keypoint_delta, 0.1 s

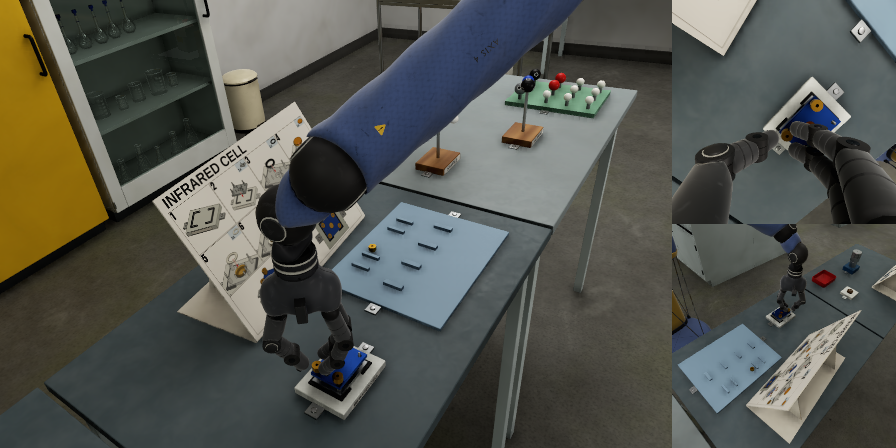R -97 622 549, 0 100 0, 100 0 7, 13, tips 0 -18 177, 15 17 178, -15 17 178. Camera 684, -6 57 82, 100 10 0

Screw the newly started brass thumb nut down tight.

R501499498498501486500501513t500500500i500500500m500500500
